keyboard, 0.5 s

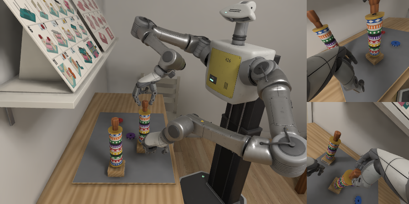R -19 428 878, 0 100 0, -100 0 -6, 35, tips 14 25 134, 25 76 135, 7 76 136, -11 44 70. L 38 604 752, 12 94 32, 97 -4 -24, 38, tips 13 -13 128, 16 -89 130, 7 -47 80, -11 -44 71. Base. Camera 1569, 2 44 90, 100 -5 0

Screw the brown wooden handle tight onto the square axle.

R> s1 q34 x1 ring 0 0 1
